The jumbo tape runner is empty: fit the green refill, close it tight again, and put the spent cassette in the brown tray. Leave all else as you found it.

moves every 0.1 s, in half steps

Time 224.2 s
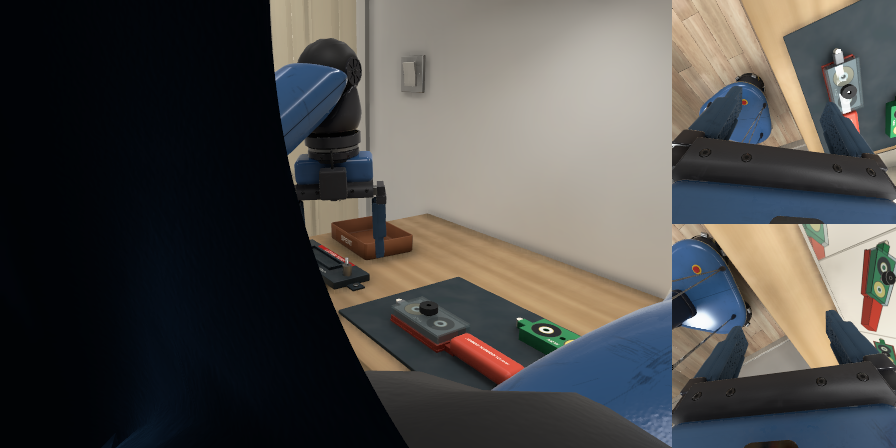C518 R564569306502600503599497513094e501519253 L499563410504600503600496494094e454529346

hold
B500501500
B500505501
B499511502
B498517503
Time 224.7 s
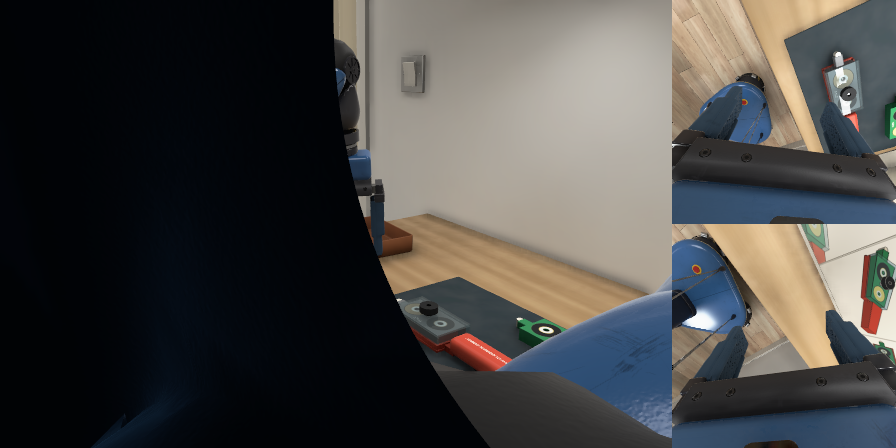C518 R564569308502600503599497513094e501519256 L499563412504600504600496494094e453529348

B498522505
B498526506
B497530506
B496535507
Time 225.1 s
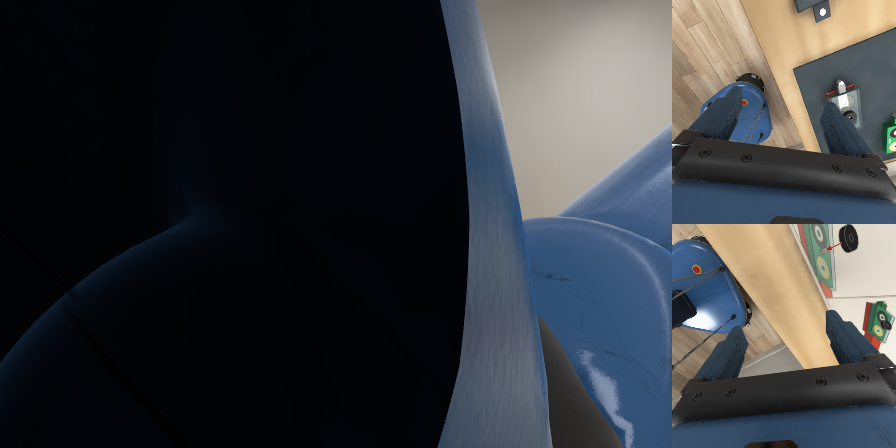C518 R559569321502600503599497515094e497519268 L492563425504600504600496496094e448529359

B496539508
B496542509
B496545509
B496548510
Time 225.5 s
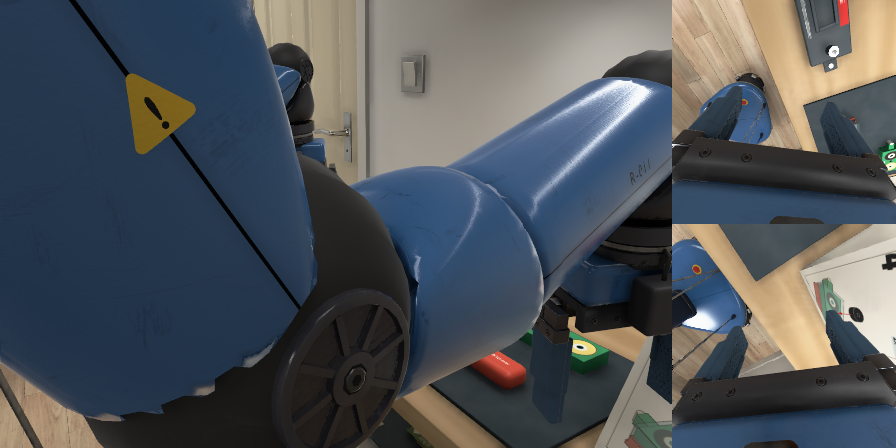C518 R552569342502600503598497517094e491519287 L482563444504600504600496499094e440529377

B495551511
B495552511
B495552511
B495553511
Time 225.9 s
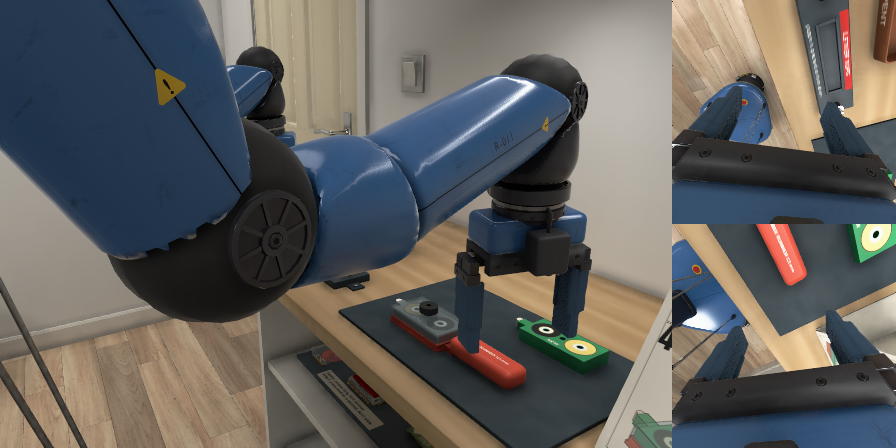C518 R542569368502600503598497521094e484519311 L469563467504600504600496502094e429529399

B495553511
B495553510
B495552510
B495550510
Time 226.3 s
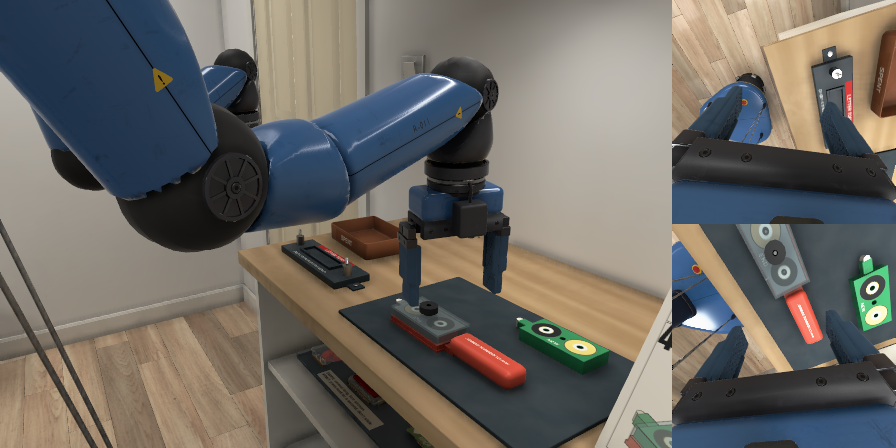C518 R531569394502600503597497524094e475519335 L455563491503600504600496505094e417529421

B495547510
B496545510
B496542509
B496538508
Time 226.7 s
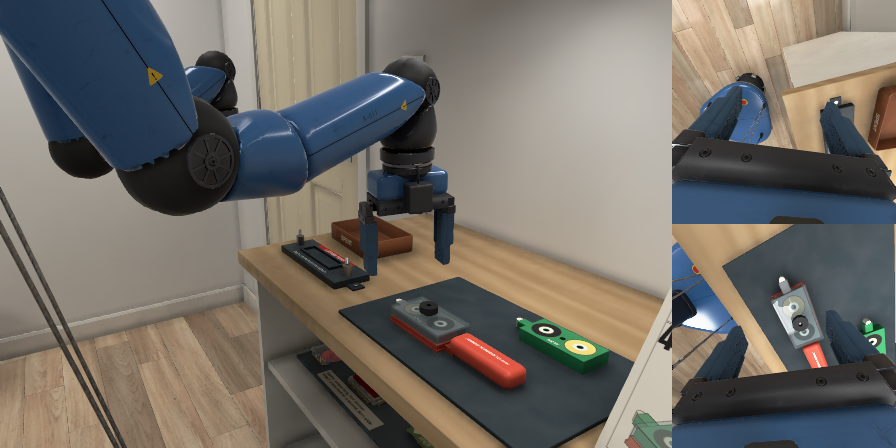C518 R521569416502600503596497527094e466519355 L442563511503600504600496508094e406529440

B497534507
B498530506
L501498497 B498525505
B498521504
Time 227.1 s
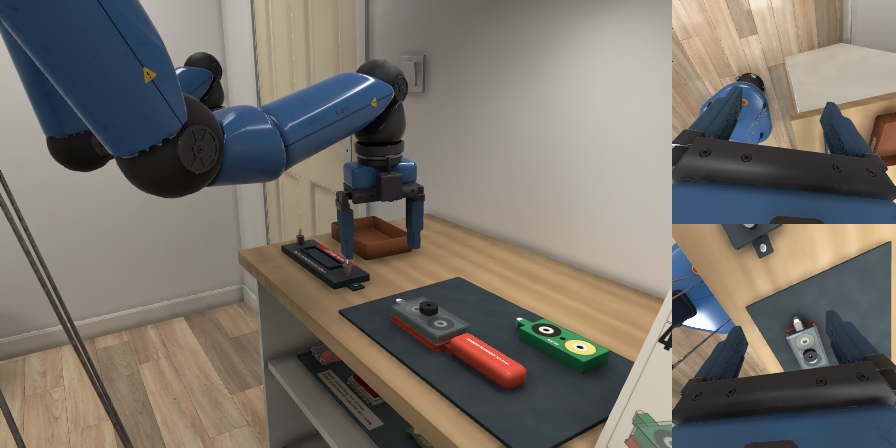C518 R514569431502600503596497529094e460519369 L433563524503600504599496510094e399529452

B498516503
B499510502
B500504501
B503501501
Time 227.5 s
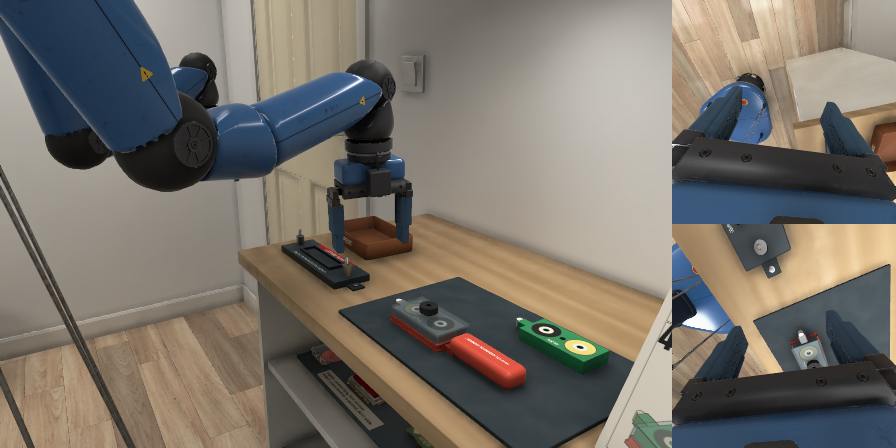C518 R511569436502600503596497529094e458519374 L430563529503600504599496511094e396529457

B509501501
B518502500
R503502503 B524502500
B527503501
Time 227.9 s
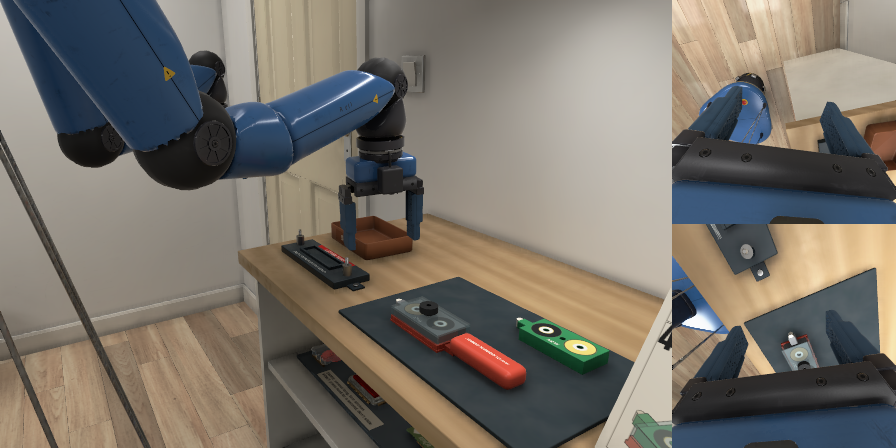C518 R516569438502600504596497529094e464519377 L434562530504600504599496511094e402529460

B528503501
B525503500
B519502500
B512501500
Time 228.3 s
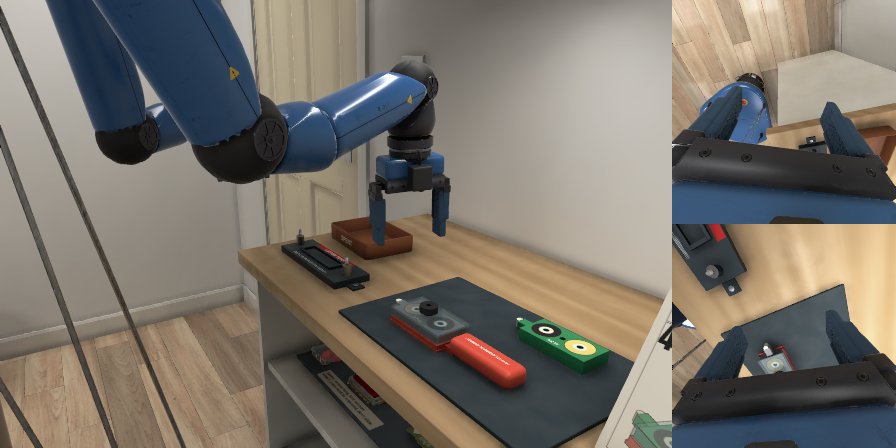C518 R528570445501600503595498530094e474519383 L446564537503600504599497511094e411529465

hold
hold
hold
hold
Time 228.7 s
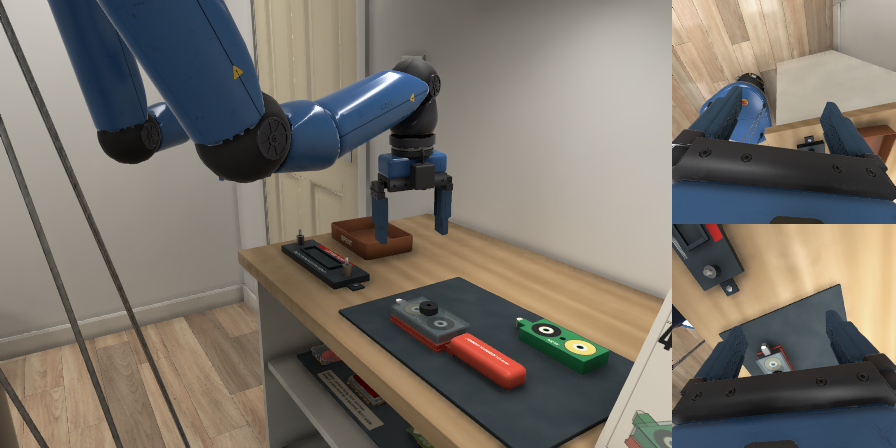C518 R528569445502600504595497530094e475519383 L446563537503600504599496511094e412529466

hold
hold
hold
hold
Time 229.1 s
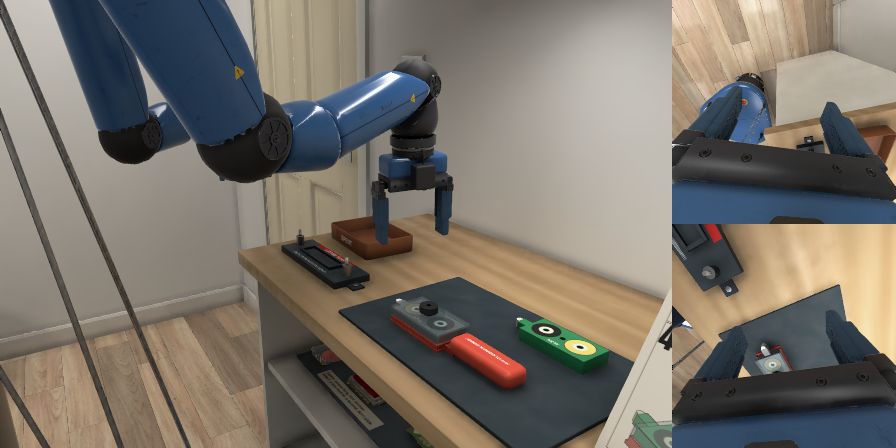C518 R528569445502600503595497530094e475519383 L447563538503600504599496511094e413529466

hold
R500498496 L507500484500506500460
R503500490503500501470 L522502468500512500460
R505502481506498504500 L542504441501520502460
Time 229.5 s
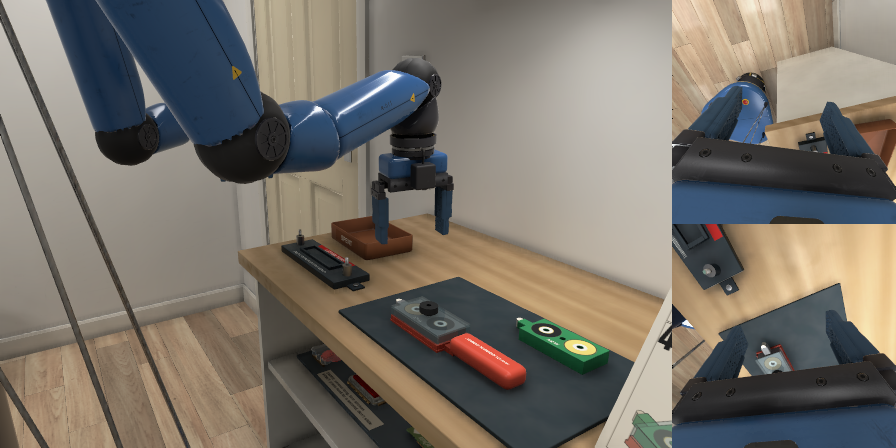C518 R528569444501600504595497530094e475519382 L448563534503600504600496507094e412529464

R508504471508496505500 L556506416501528502500
R511504462511496506500 L563506403501534502500
R512504453514496508500 L567506397498536501470
R512504448516494507500 L567506397498536501500
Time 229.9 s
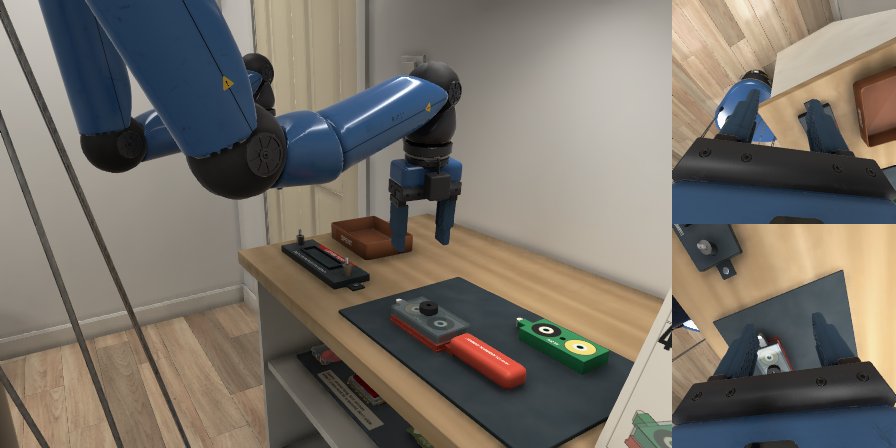C518 R531570436496599513595499532064e474522375 L462565514502600504598499482049e410530455

R513506446516494509500 L568508399498536501500
R515506445516494509500 L568508399498536501500
R517506444516494509500 L568508399498536501500
R517506444516496509500 L570508398498536501500
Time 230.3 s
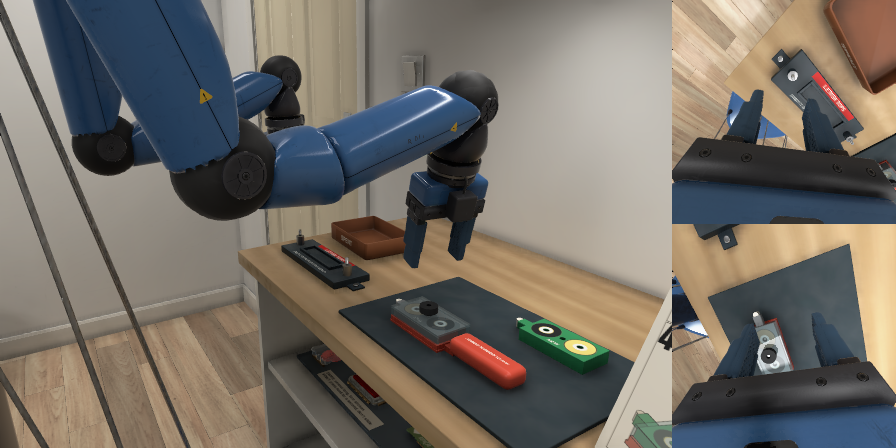C518 R534571424489596525593501537064e473525367 L477567491501600503590500456048e409530451

R514506443516496509500 L570508398498536501500
R514506443516494509500 L570506398498538501500
R516504442516494509500 L569506396498538501500
R514504443516494509500 L569508396497536499500
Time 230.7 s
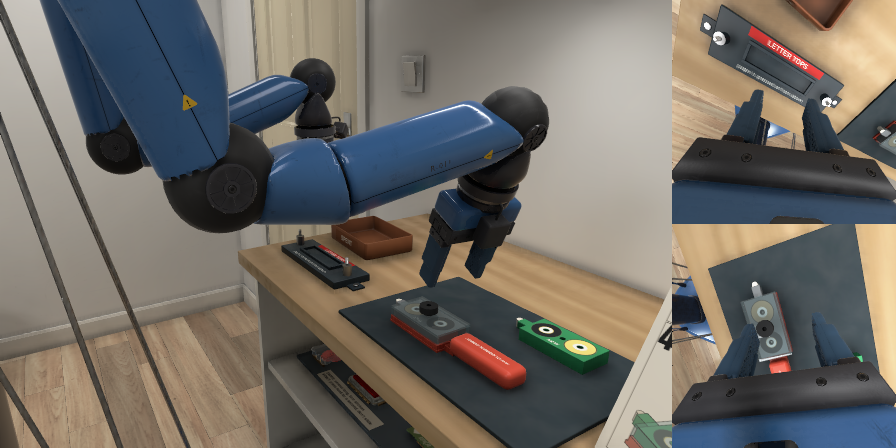C518 R537572411482591537591502541064e474525360 L492568468501600503574501432048e415530451

R515504445516494509500 L570508398496536500500
R517504444518496508500 L570506398496536501500
R516504442518496508500 L569506396498536501500
R515504445516496507500 L569506396498536501500
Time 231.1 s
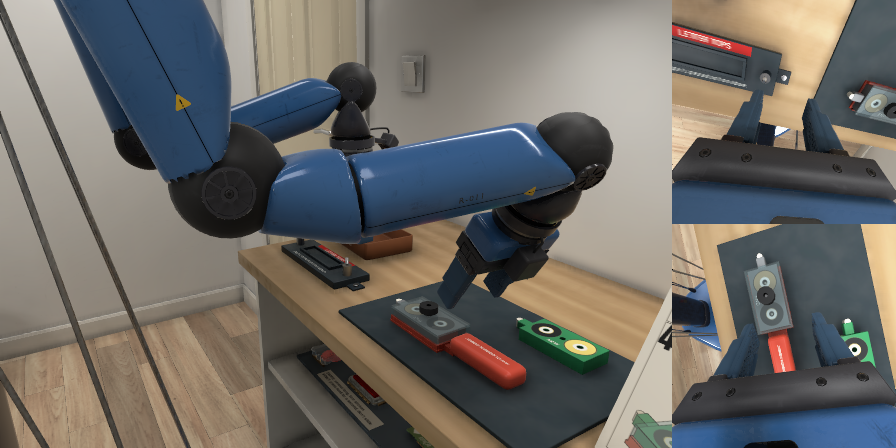C518 R541573399475584548590502544064e477525355 L507570446501600502552501415048e428527448

R513504450515496505500 L570506398498536501500
R511504455513496506500 L570506398497536499500
R511502462510496505500 L570506398497536499500
R508500471510498503500 L563504409498532501500
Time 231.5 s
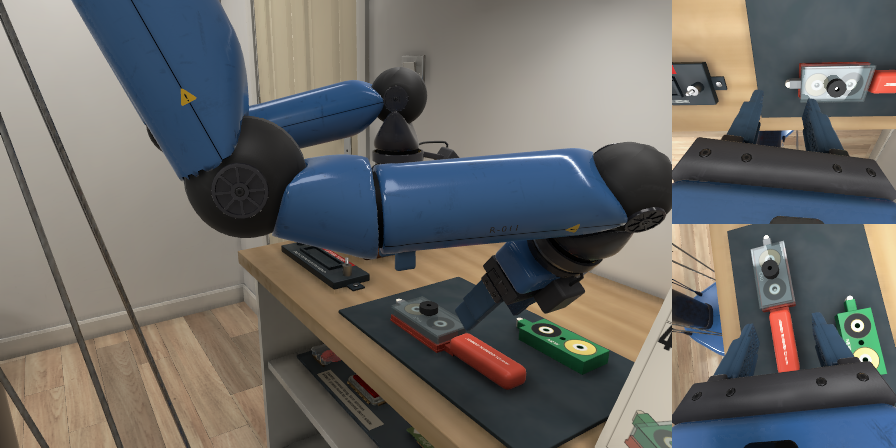C518 R543574388470577556588500547064e481523352 L522572423500600501527501404048e444521440

R506500476508498503500 L552502424498528501500
R505500485 L537502447497520499500
R502500493 L523500470497512499500
R499500496500500500500 L509498486
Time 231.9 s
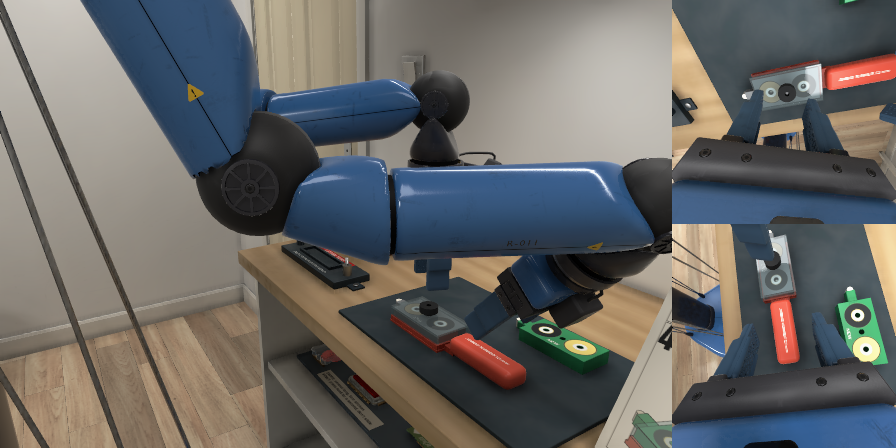C518 R545575385468575558588500548064e484522350 L530573410499600500511501401048e454514434

L503498497
hold
hold
hold
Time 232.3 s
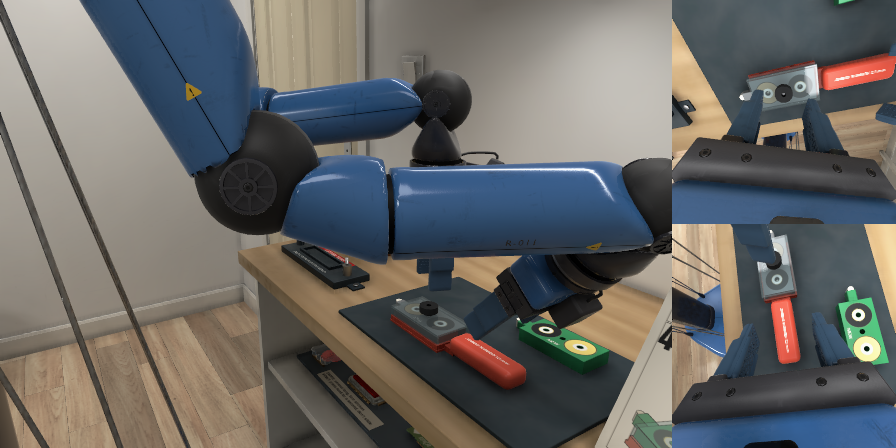C518 R544574384468574559588500548064e484522350 L530573410500600500511500401048e454514434

R500498500
L500498500
hold
hold
hold
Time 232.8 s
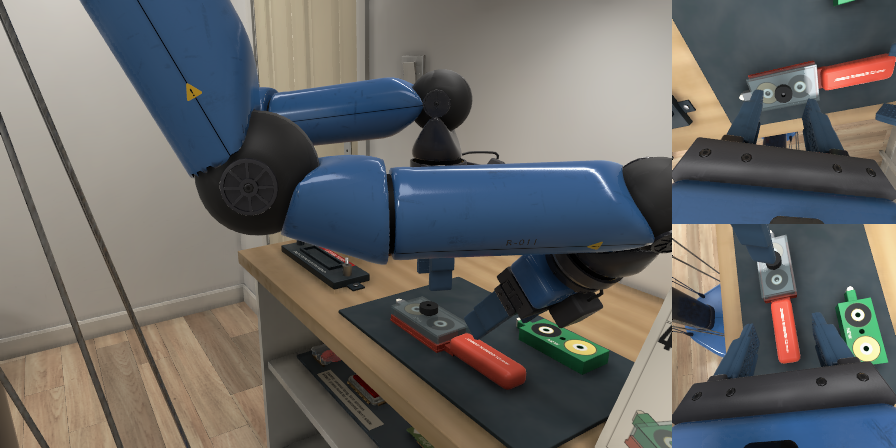C518 R544574384468575559588500548064e484522350 L530573410500600500511500401048e454514434

R496522500500498500488 L496518500500500500492
R494542500501496502500 L493536498502498499500
R496546501 L494542500
R498540501 L498538501
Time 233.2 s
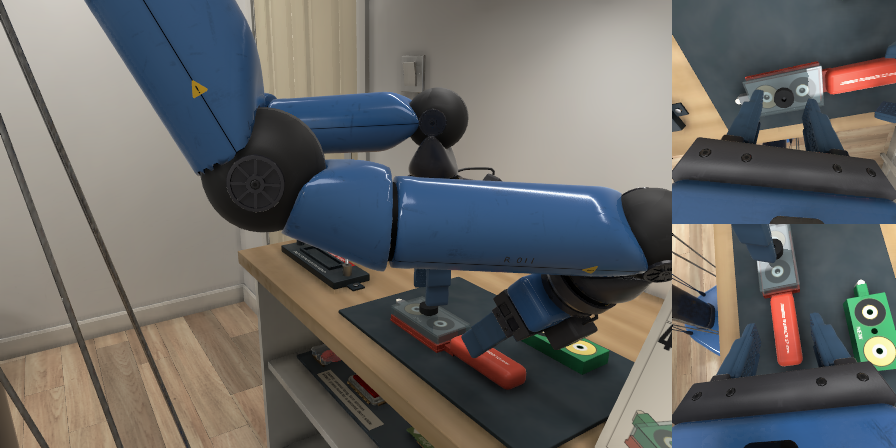C518 R544582385466574558587501550053e485522350 L529579410500600501512501401048e454515434

R497534499 L500530500
R499524498 L500518500
R500512500 L498508501
hold
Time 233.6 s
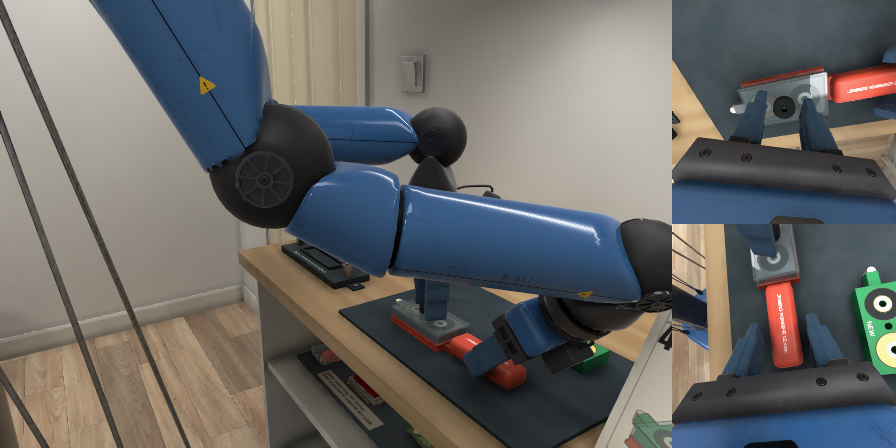C518 R543587385466574558587501550052e486521350 L530584410500600501512501401040e454514434

hold
R500500500500500500460 L500498500500500500460
R500500500500500500460
R500498500500500500460
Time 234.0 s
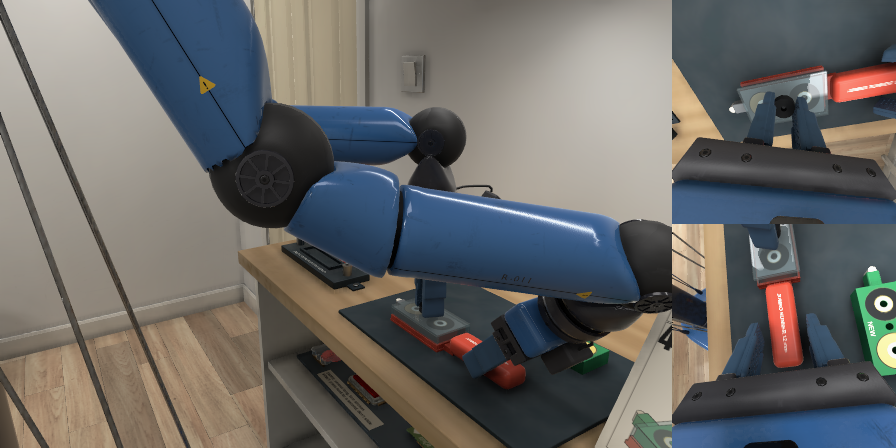C518 R543587385466574558587500550052e487521350 L529584410500600501512501401023e454514434

hold
R500500500500500500462 L499500498
hold
hold
hold
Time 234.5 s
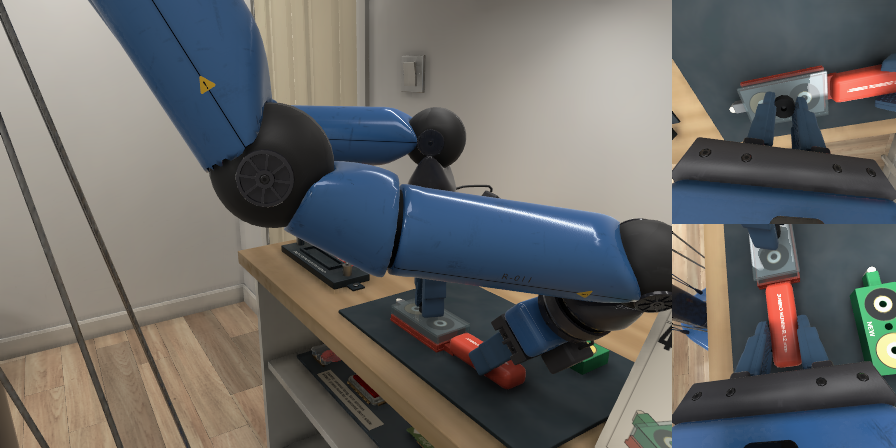C518 R543587385466574558587501550033e487521350 L529584410500600501512501401023e454514434

hold
hold
L500500500500454500500
L500500500499410498500
L500500500499396498500
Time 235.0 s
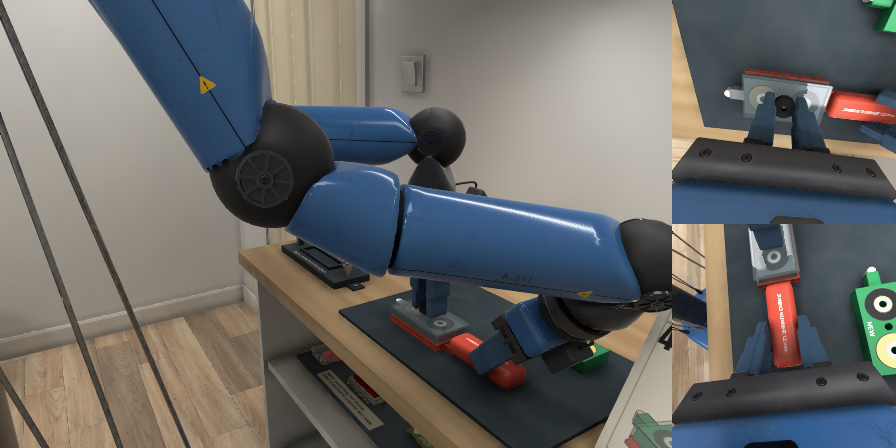C518 R543587385466574558587500550033e487521350 L529584410500600501544500410023e454515434

L499500498499396498500
L501500497499396498500
L501500497497396499500
L501500497497396499500
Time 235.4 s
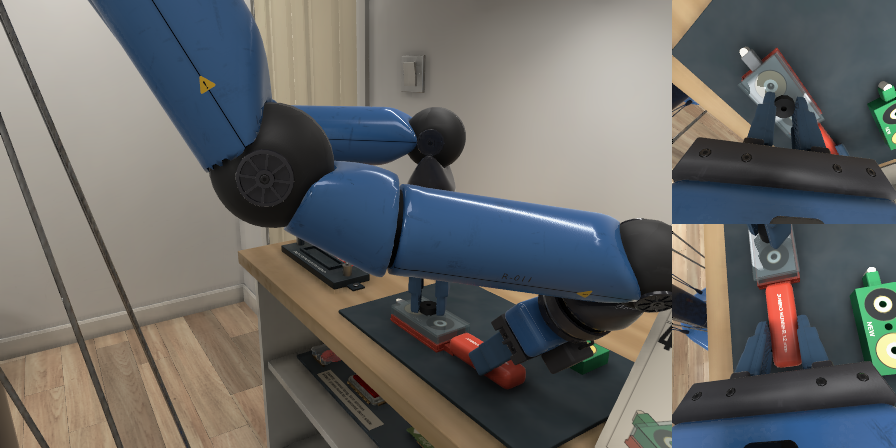C518 R543587385466574558587500550033e487521350 L529584410500600500598500480023e454514434

L501500497499396498500
L501500497499396498500
L502500499499396498500
L502500499499396498500
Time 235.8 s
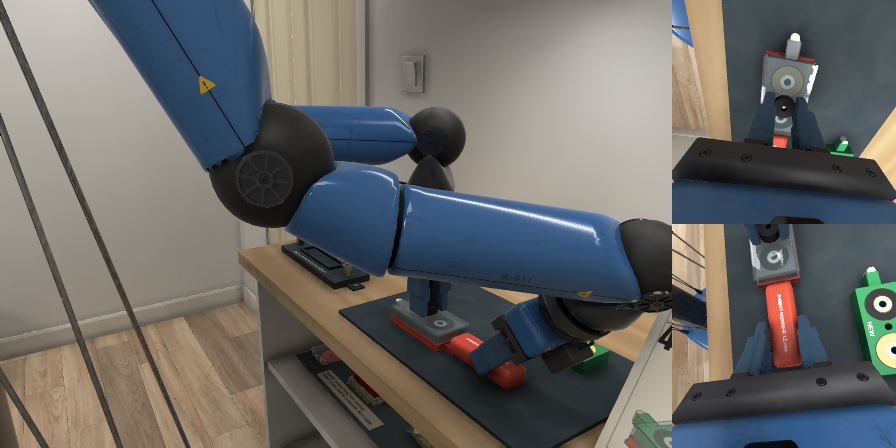C518 R543587385466574558587500550033e487521350 L529584410500600500583500556023e454515434

L502500499499394498500
L502500499499396498500
L502500499499396498500
L502500499499394498500
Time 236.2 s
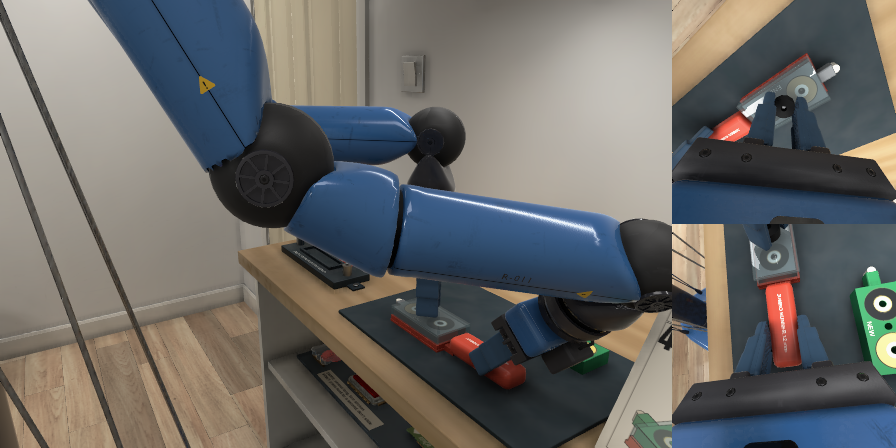C518 R544587385466574558587500550033e487521350 L529584410500600500517500599023e454515434

L502500499502396499500
L502500499502396499500
L502500499499394498500
L502500499499396498500
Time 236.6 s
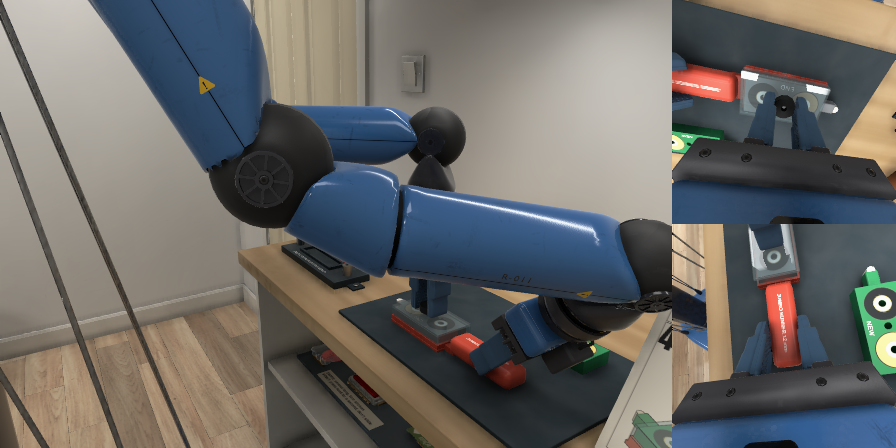C518 R544587385467574558587500549033e486521350 L529584410500600500440500580023e454515434

L500500500500396500500
L500500500500396500500
L500500500502396499500
L500500500502396499500
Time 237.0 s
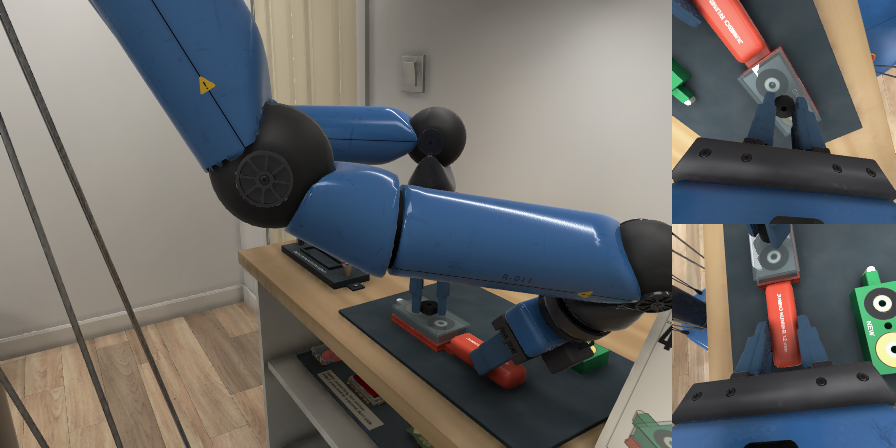C518 R544587385466574558587500549033e487521350 L529584410500600500401500513023e454515434

L500500500500396500500
L500500500500396500500
L500500500500394500500
L500500500500394500500
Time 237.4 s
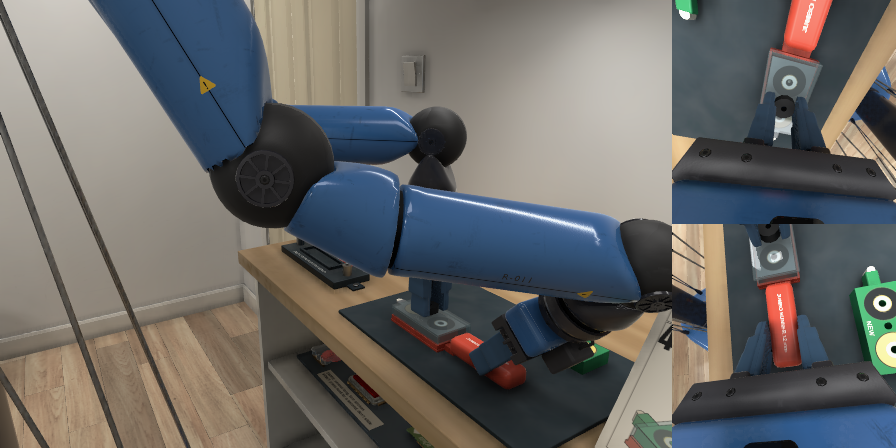C518 R544587385466574558587501549033e487521350 L529584410500600500422500437023e454514434

L500500500500404500511
L498500501500440500500
hold
hold
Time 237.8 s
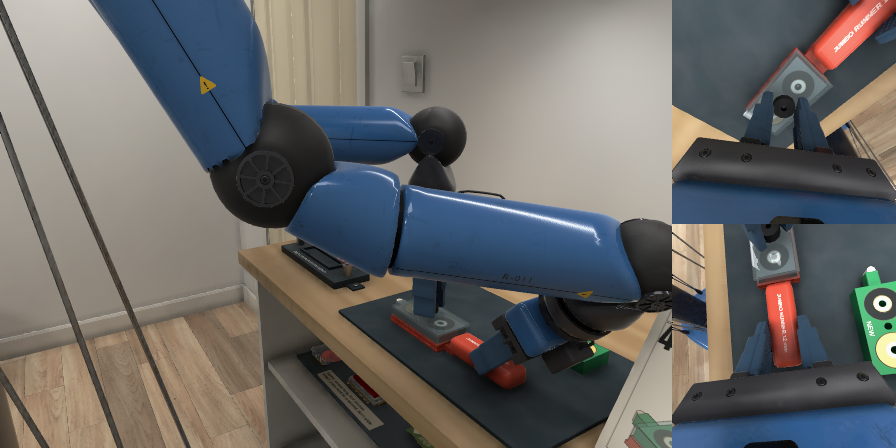C518 R544587385466574558587501550033e487521350 L529584410500600500450500414027e454514434

L500500500
hold
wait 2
L500500500500542500500
L500500500500586500500
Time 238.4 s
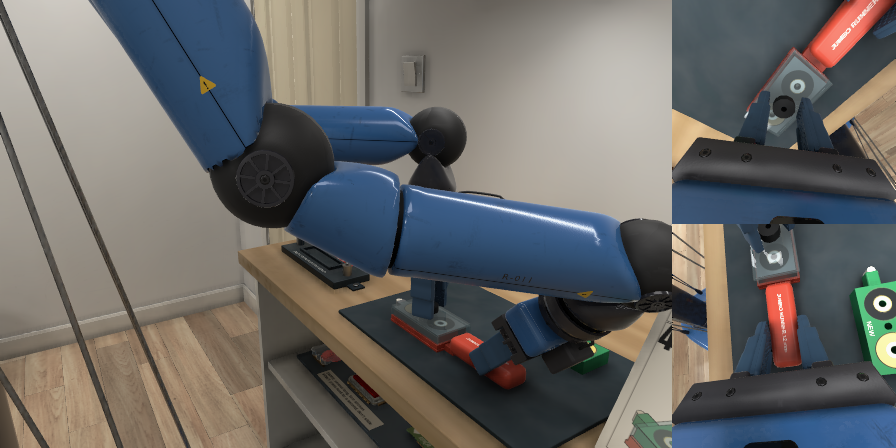C518 R544587385466574558587501550033e487521350 L529584410500600500439500421034e454514434

L500498500500602500500
L500498500500602500500
L498500501500602500500
L498500501500602500500
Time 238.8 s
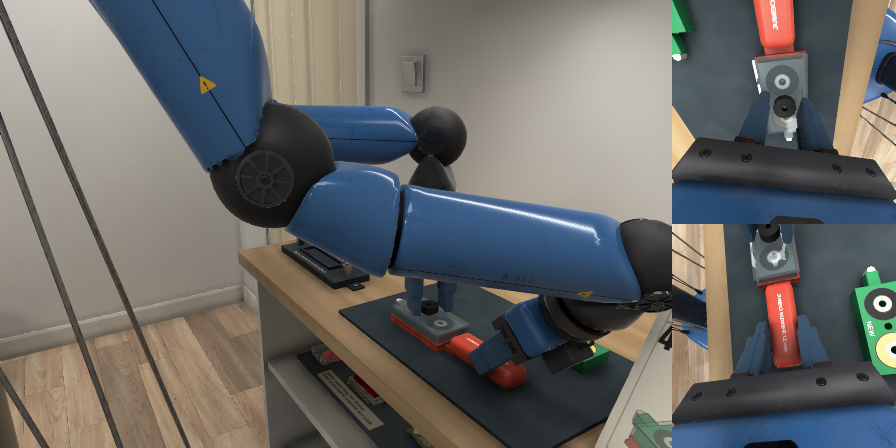C518 R544587385466574558587501550033e487521350 L529584410500600500401500488034e454514434

L500500500500600500500
L500500500500602500500
L500500500500602500500
L500500500500602500500
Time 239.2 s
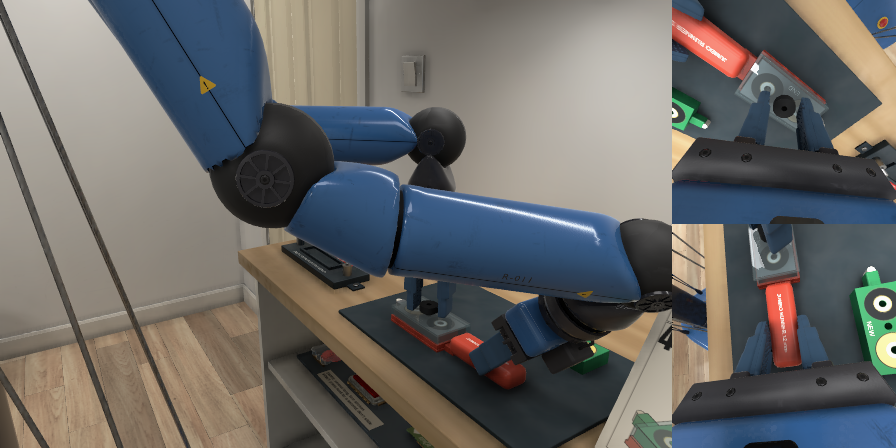C518 R544587385466574558587501550033e487521350 L529584410500600500421500561034e454515434

L500498500500602500500
L500498500500602500500
L500500500500602500500
L500500500500602500500
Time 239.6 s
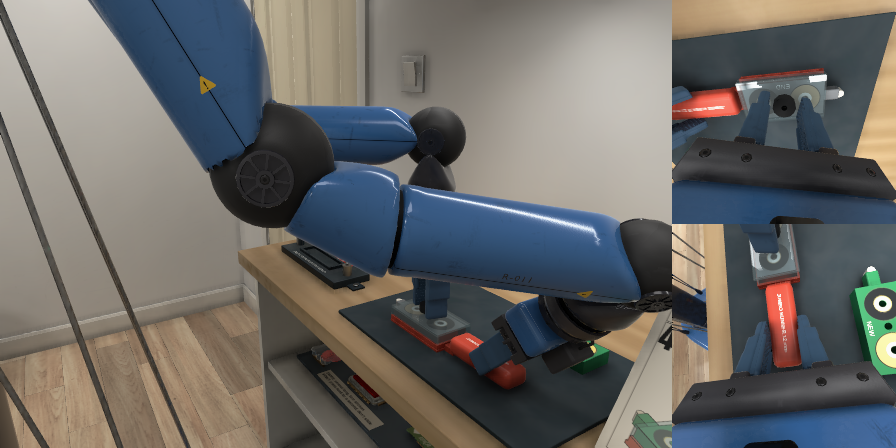C518 R544587385466574558587501550033e487521350 L529584410500600500487500599034e454515434

L500500500502602499500
L500500500502600499500
L497500499500602500500
L500498500500602500500
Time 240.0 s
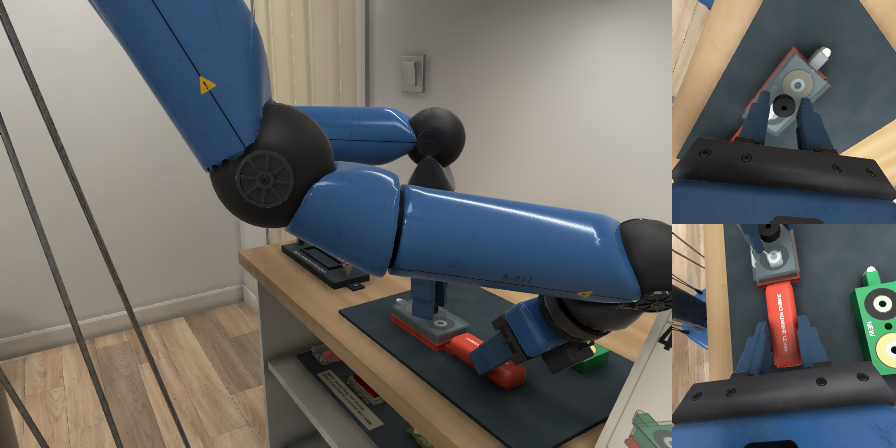C518 R544587385466574558587501550033e487521350 L529584410501600500561500579034e453515434

L500498500501602502500
L500500500501602502500
L500500500500602500500
L500500500500600500500
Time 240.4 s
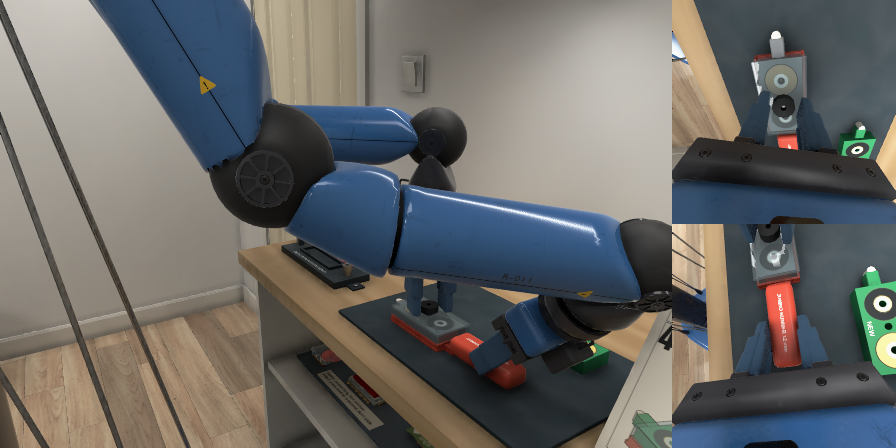C518 R544587385466574558587501550033e487521350 L529584410500600500599500512034e454514434

L498500501500602500500
L500500500500602500500
L500500500500602500500
L500498500500594500500
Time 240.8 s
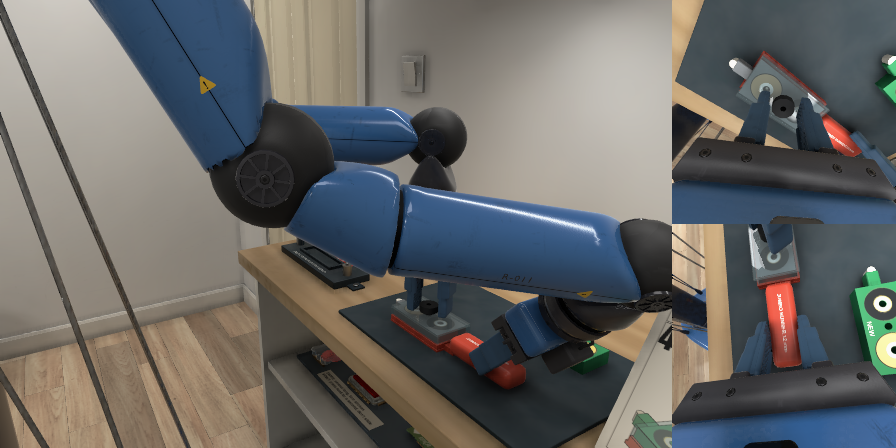C518 R544587385466574558587501550033e487521350 L529584410500600500579500439034e454514434

L500498500500558500500
L500500500
L500500500499502498500
L498500501499500498466
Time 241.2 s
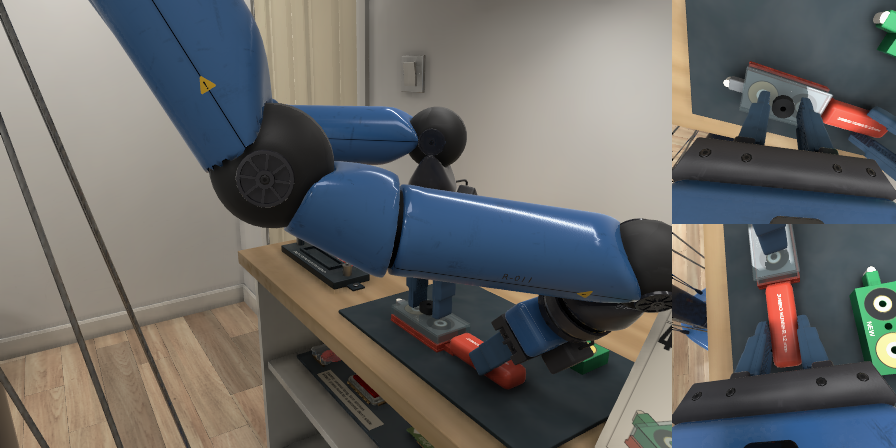C518 R544587385466574558587501550033e487521350 L529584410500600500561500420034e454515434

L498500501500500500500
hold
hold
hold
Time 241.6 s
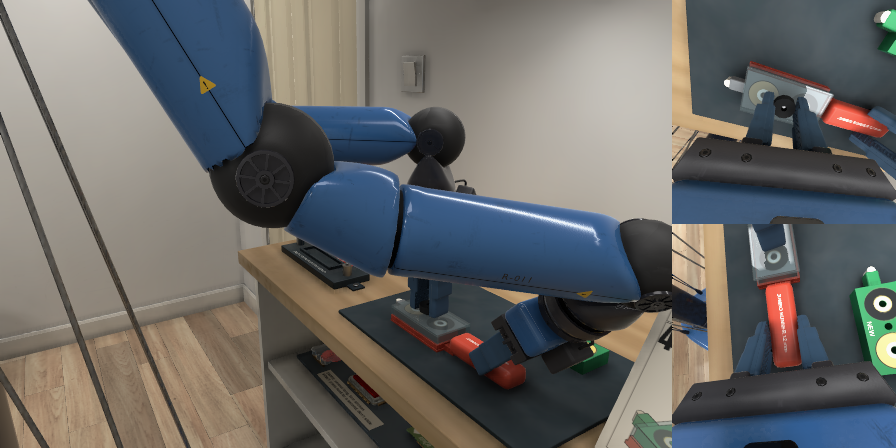C518 R544587385466574558587501550033e487521350 L529584410500600500561500420025e453515434

hold
L500498500500492500500
L500498500500456500500
L500498500500418500500
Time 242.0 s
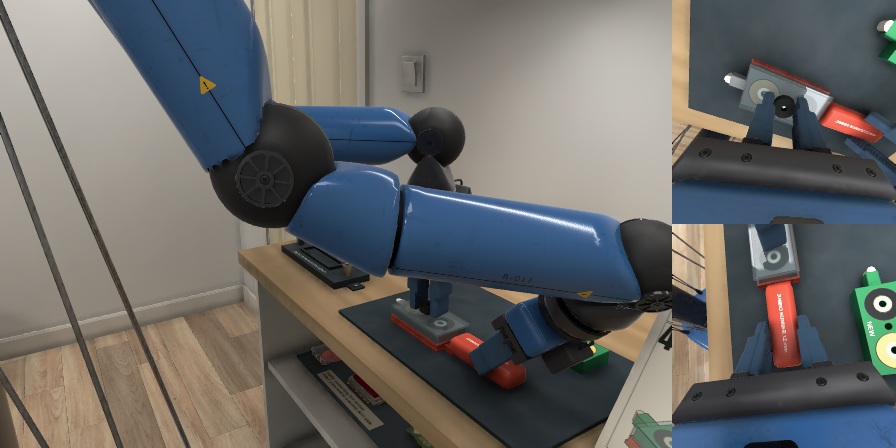C518 R544587385466574558587501550033e487521350 L529584410500600500572500430025e453515434

L500498500500402500500
L500498500500398500500
L500498500500398500500
L500498500500398500500
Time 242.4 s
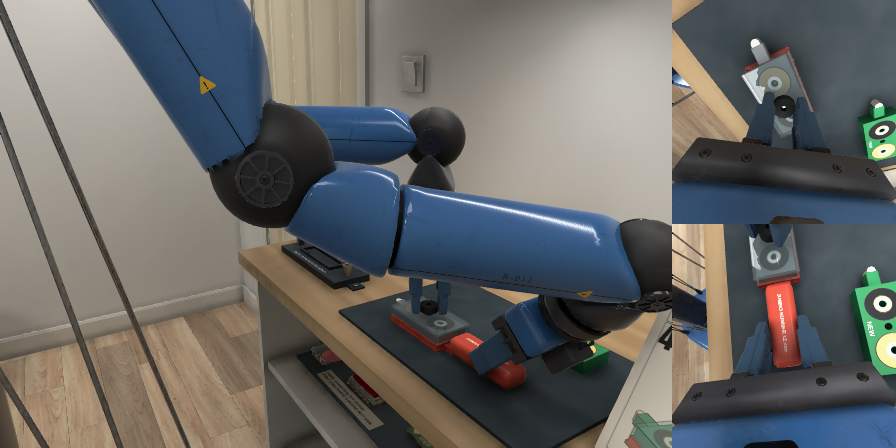C518 R544587385466574558587501550033e487521350 L529584410500600500600500500025e454515434

L500500500500398500500
L500500500500398500500
L500498500500400500500
L500498500500400500500
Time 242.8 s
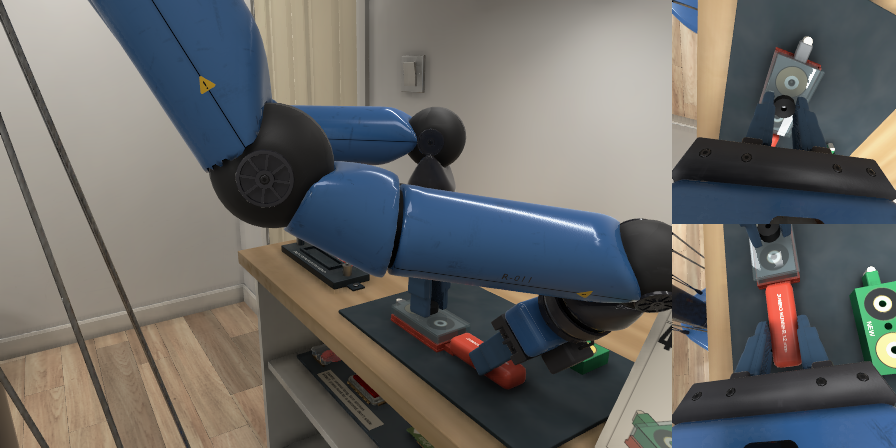C518 R544587385466574558587501550033e487521350 L529584410500600500571500570025e454515434

L500500500499398498500
L500500500499398498500
L500498500500398500500
L500498500500396500500
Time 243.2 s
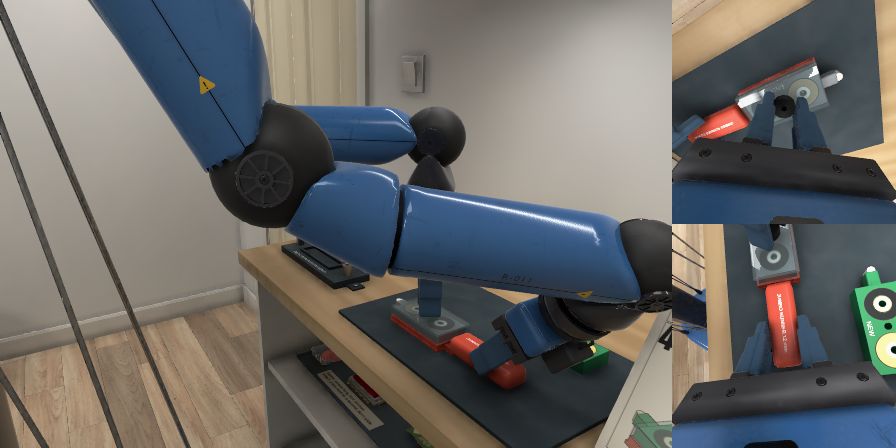C518 R544587385466574558587500550033e487521350 L529584410500600500501500600025e454515434

L500500500499398498500
L500500500499398498500
L500498500500398500500
L500498500500398500500
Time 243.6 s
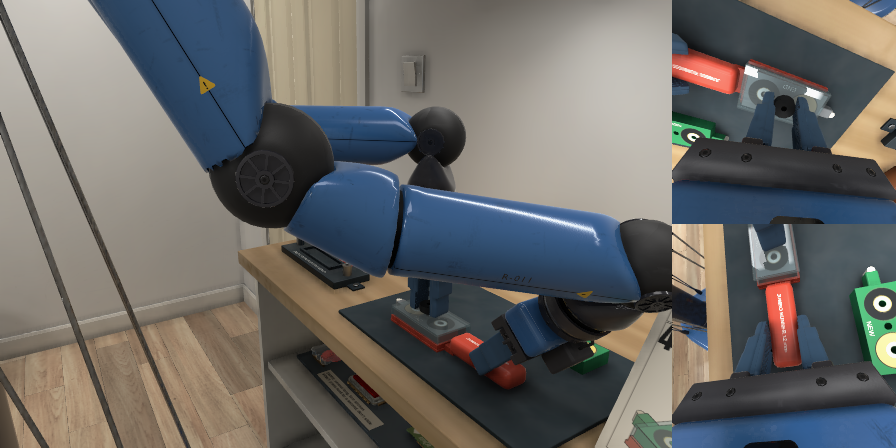C518 R544587385466574558587500549033e487521350 L529584410500600500437500577025e454515434

L500500500499398498500
L500500500499398498500
L500498500500398500500
L500498500500398500500
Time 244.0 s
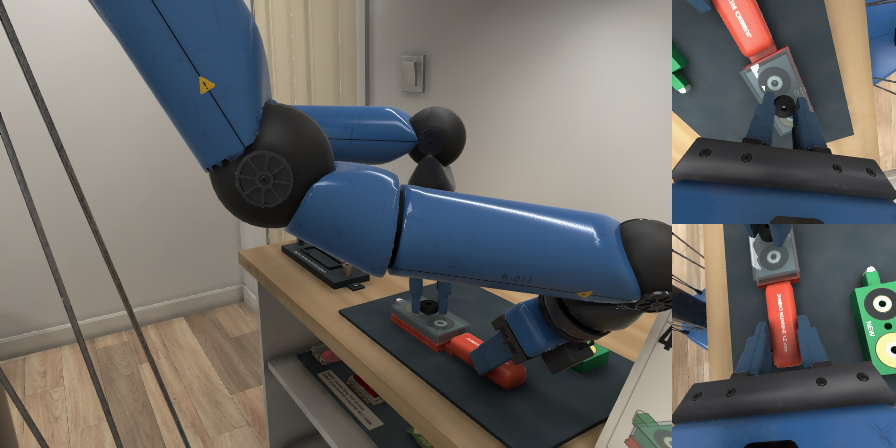C518 R544587385466574558587500550033e487521350 L529583410500600500400500500025e454514434

L500500500499398498500
L500500500499398498500
L500498500500398500500
L500498500500406500510
